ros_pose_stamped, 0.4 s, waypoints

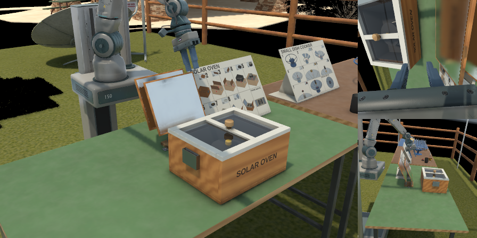R 489 149 323, 39 3 -92, -92 -6 -39, 36. Base. Camera 1535 -624 656, -76 52 -39, 57 82 -2
pose: {position: {x: 0.4892, y: 0.1486, z: 0.3230}, orientation: {x: -0.715, y: 0.671, z: -0.135, w: 0.144}}
gripper: {position: 0.0362}
base: {forward: 0.0000, left: 0.0000, turn_left: 0.000}

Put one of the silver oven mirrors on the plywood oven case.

pose: {position: {x: 0.3861, y: 0.1605, z: 0.3182}, orientation: {x: -0.712, y: 0.666, z: -0.152, w: 0.160}}
base: {forward: 0.0001, left: 0.0000, turn_left: 0.000}
